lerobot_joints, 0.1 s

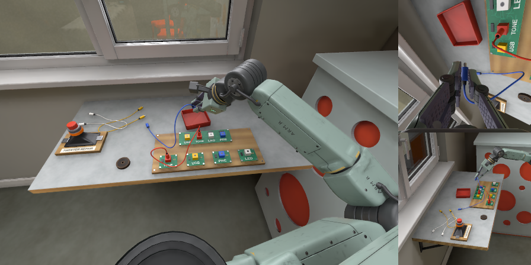R joints 103 88 -67 125 -85 66 -40, 666 -212 171, 68 18 -72, -69 49 -53, 10. Torso joints 577. Camera 230 -31 528, 64 -27 -72, -39 -92 0
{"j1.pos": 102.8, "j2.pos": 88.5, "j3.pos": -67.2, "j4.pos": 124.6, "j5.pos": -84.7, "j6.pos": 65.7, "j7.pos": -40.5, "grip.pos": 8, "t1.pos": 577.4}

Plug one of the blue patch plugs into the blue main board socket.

{"j1.pos": 107.1, "j2.pos": 84.3, "j3.pos": -67.8, "j4.pos": 121.4, "j5.pos": -79.7, "j6.pos": 66.5, "j7.pos": -38.4, "grip.pos": 0, "t1.pos": 577.4}
